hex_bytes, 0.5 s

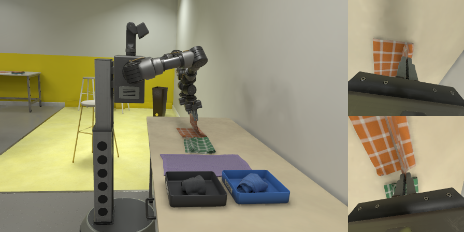R 170 434 1871, 27 96 8, 95 -28 14, 4. L 137 434 2077, 28 96 4, 95 -29 14, 3. Base. Camera 1385, 1 22 98, 100 -5 0

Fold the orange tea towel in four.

7E55149E468482C7EFFFF80450A9DD67D817801FFF800800800
